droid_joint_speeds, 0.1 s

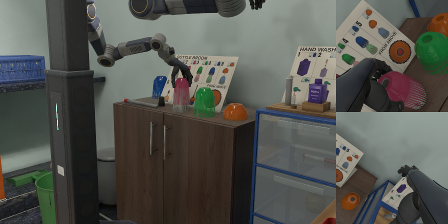R joints 72 94 -47 94 83 -98 20, 465 -368 467, 0 0 -100, 100 0 0, 96, tips 16 -36 106, 21 130 107, 4 130 108, -13 130 105, -30 124 84. L joints 21 49 -82 97 23 -74 46, 476 -29 132, 1 1 -100, -91 41 -1, 65, tips 15 -9 125, 21 -88 126, 4 -88 125, -12 -84 122, -27 -86 109. Torso joints 649. Base. Camera -756 -1115 344, 71 68 -21, 69 -72 0

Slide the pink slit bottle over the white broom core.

[0.00, 0.00, 0.00, 0.00, 0.00, 0.00, 0.00, 0.00, 0.000, 0.000, 0.000, 0.000, 0.000, 0.000, 0.000, 0.000, 0.000, 0.000, 0.000, 0.000, 0.000, 0.000, 0.000, 0.00, 0.00, 0.00, 0.00, 0.00, 0.00, 0.00, 0.29, -0.005, 0.019, 0.000, 0.000, -0.021, 0.000, 0.000, -0.021, 0.001, 0.000, -0.016, 0.000, 0.000, 0.000, 0.000, 0.000, 0.000, 0.000, 0.00]
